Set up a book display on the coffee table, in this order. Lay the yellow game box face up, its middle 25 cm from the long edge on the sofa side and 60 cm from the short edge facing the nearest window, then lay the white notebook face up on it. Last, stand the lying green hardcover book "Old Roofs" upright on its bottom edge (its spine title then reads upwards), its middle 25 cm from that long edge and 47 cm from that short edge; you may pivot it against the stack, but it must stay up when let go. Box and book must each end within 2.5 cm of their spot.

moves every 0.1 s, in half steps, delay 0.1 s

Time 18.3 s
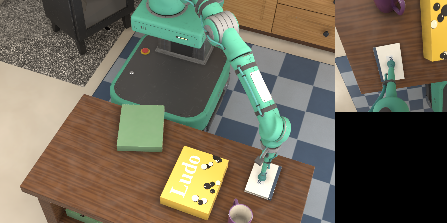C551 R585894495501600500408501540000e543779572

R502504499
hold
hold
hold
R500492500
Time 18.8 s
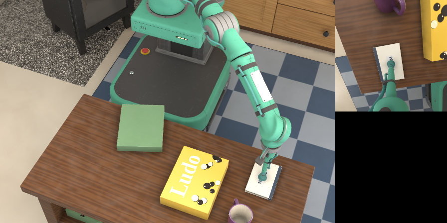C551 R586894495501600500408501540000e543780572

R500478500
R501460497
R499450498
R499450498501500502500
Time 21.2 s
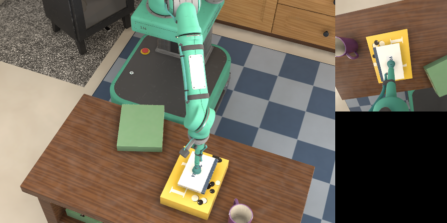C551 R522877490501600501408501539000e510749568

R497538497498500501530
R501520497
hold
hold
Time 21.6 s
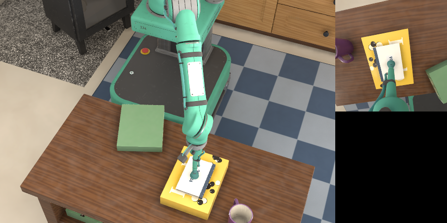C551 R522882489501600500408501539040e510752568

hold
hold
R499504503
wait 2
R498484505
R492466512
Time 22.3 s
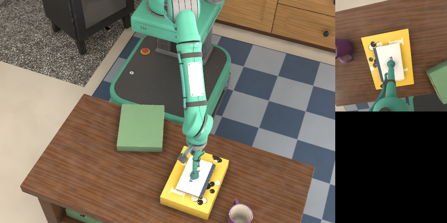C551 R522881489501600500408501539040e510750568

R474464535
R455470557
R444476571
R440484577
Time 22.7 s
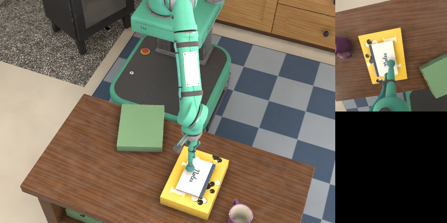C551 R515874498501600499408501539040e505737574

R439490580
R437494580
R437496580
R439498580
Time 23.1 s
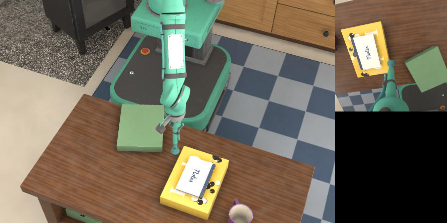C551 R499872518501600499408501539040e497725583

R438500578
R438502578
R438504578
R438506578
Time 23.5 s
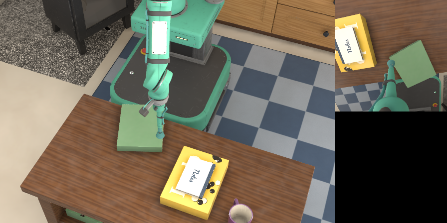C551 R487872533501600499408501539040e490718591

R440508577
R443510573
R454514560
R467518543
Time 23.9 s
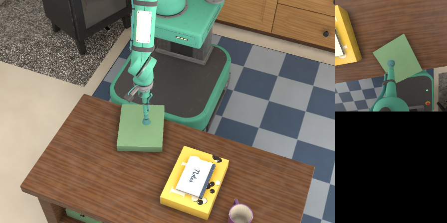C551 R473874550501600499408501539040e483715597

R482512523
hold
hold
hold
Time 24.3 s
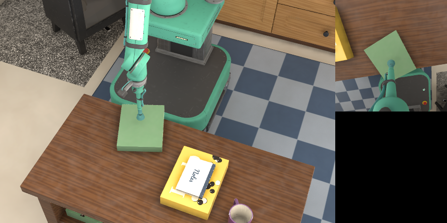C551 R471875553501600500408501539040e481716598

R500522500501500502460
R500542500
R500550500
R500548500
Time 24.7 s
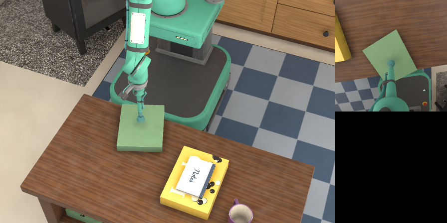C551 R471881553500600501408500539040e481721594

R500542500
R501532502
R499516498
hold
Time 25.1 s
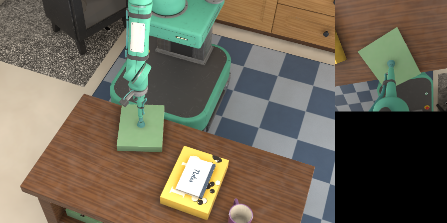C551 R471887553500600500408500539000e480725591

hold
R500500500
R499484498
R499462498
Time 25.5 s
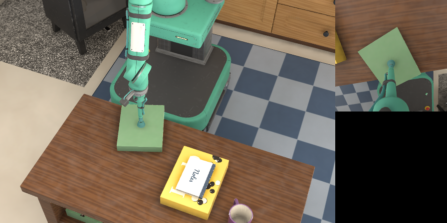C551 R471887554500600500408500539000e480724592

R499444498
R499442498
R499452498
R500474500
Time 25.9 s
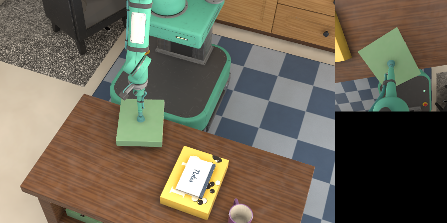C551 R471876553500600500408500539000e482715598

hold
hold
hold
R502488486500508496500
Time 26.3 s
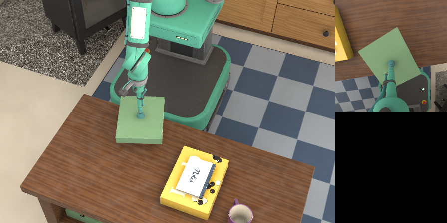C551 R471874553500600500408500539000e482715598

R508478474503516492500
R510476467505528487500
R509484470506538484500
R509488470508544479500
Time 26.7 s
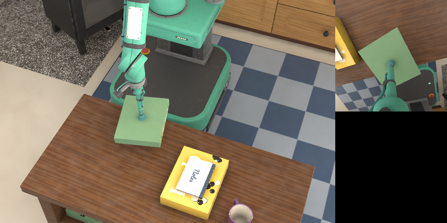C551 R473869547509600503418506557000e480715597

R509488470510544478500
R507488471510544478500
R509490470509544476500
R509490470510544474500
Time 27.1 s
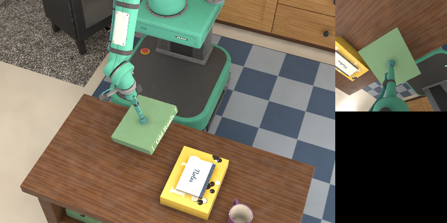C551 R475867541528596505444512582000e473719593

R509490470510542474500
R509490472512540473500
R511490471513540470500
R510492469513538470500
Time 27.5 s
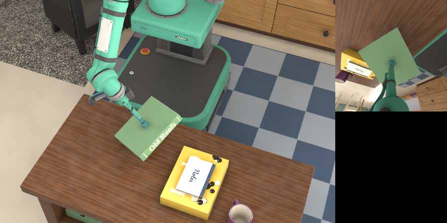C551 R477865534550587502476512596000e465726589

R510492467512538468500
R510492467511536467500
R510494469511536465500
R510492469512534464500
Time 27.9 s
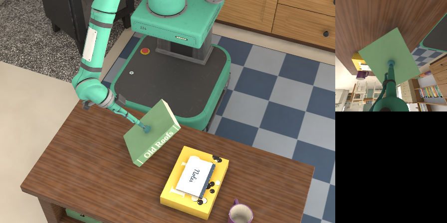C551 R480863527569572493506504600000e457736586

R510492469512532462500
R511494467511528460500
R511496467510528458500
R513496466509526457500
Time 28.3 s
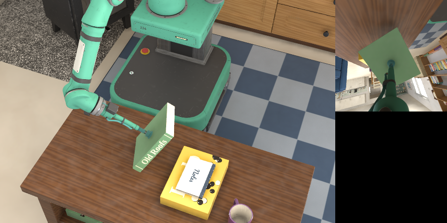C551 R482861520585549481527489596000e449749584

R513496466508524455500
R513496466506522454500
R513498466503520453500
R516502456502516455500
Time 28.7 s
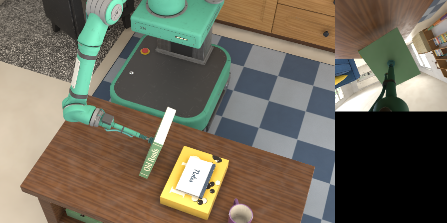C551 R485860512593518469535472589000e444769581

R519508448502514460500
R517526460500508476500
R511542475500504491500
R506538489e513548510
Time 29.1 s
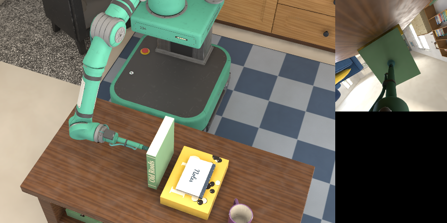C551 R488867503593499463534464587000e447789579

R504528498e512530517
R503514501e503508507
Re497496497
hold
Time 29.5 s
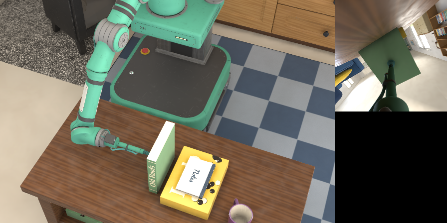C551 R488868502593499463535464587000e448794581

hold
R501512502500500500530
hold
hold
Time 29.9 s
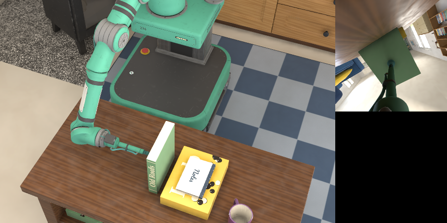C551 R488868502593499463535464587000e448794581

R503512503
hold
hold
hold
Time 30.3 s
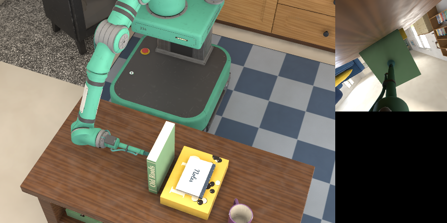C551 R488870502593499463535464587040e448795581

hold
R499502503
R489502505
R476500511
R460494518
R447486523
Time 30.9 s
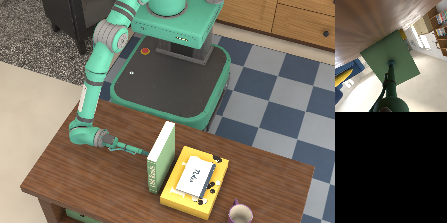C551 R483869505593499463535464587040e445795582

R444470522
R450454520
R462452517
R476458511
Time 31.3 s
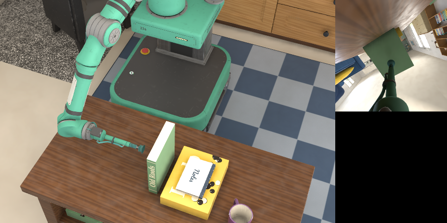C551 R473862509593499462535464587040e439788586

R491476504
R499494503
hold
hold
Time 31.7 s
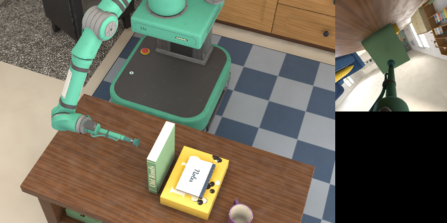C551 R471857510593499463535464587040e438785586

hold
hold
hold
hold
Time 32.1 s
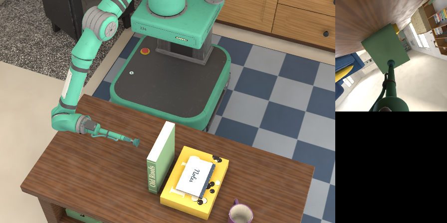C551 R471857510593499463535464587040e438785586

hold
hold
hold
hold
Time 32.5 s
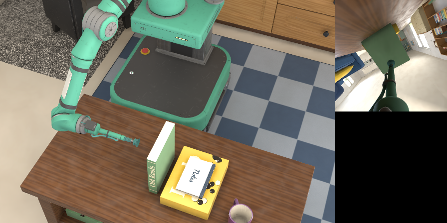C551 R471857510593499463535464587040e438785586

done
